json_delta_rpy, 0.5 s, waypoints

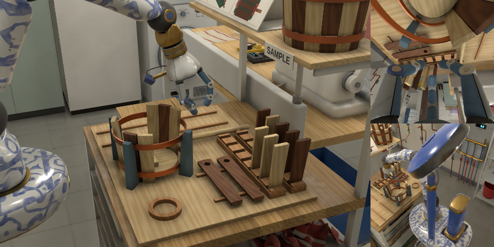R 583 -18 1080, 31 -12 -94, 67 73 13, 34, tips 0 -25 147, 21 12 147, -22 12 146. Base. Camera 171 -1031 1565, 31 84 -44, 93 -36 -2

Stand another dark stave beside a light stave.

{"arm": {"position": {"x": 126.1, "y": -34.0, "z": -14.2}, "rotation": {"roll": -6.2, "pitch": -5.7, "yaw": 37.5}, "thumb": {"thumb_x": 0.0, "thumb_y": -0.6, "thumb_z": -0.1}, "index": {"index_x": -0.2, "index_y": 0.1, "index_z": 0.1}, "middle": {"middle_x": 0.6, "middle_y": 0.4, "middle_z": 0.0}}, "base": {"forward": -0.1, "left": 0.1, "turn_left": 0.0}}
